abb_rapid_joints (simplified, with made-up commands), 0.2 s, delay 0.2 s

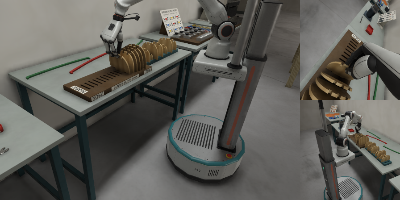R joints -28 37 78 -148 -57 137, 635 356 962, 1 -28 -96, 25 93 -27, 2, tips 21 53 176, 34 76 179, 8 77 178, -14 61 80, -31 59 72. Torso joints 537. Base. Camera 26 1444 1381, 28 -81 -51, -93 -36 6
MoveAbsJ [-28.1,36.8,77.7,-147.9,-57.2,137.3], v10, fine, tool0;
g_MoveTo 2.3;
Set_thumb [20.9,52.7,176.3];
Set_index [34.0,76.0,178.9];
Set_middle [8.3,76.6,177.9];
Set_ring [-14.1,60.6,79.6];
Set_little [-31.1,59.3,71.9];
Set_torso [537.0];
Set_base [0.0,0.0,0.0];

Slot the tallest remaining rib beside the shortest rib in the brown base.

MoveAbsJ [-25.9,33.5,83.7,-142.0,-52.6,128.7], v150, fine, tool0;
g_MoveTo 0.4;
Set_thumb [24.4,69.0,170.8];
Set_index [31.8,66.7,175.5];
Set_middle [8.0,70.2,174.9];
Set_ring [-14.6,60.3,79.3];
Set_little [-30.5,59.2,71.8];
Set_base [-0.1,0.0,0.0];
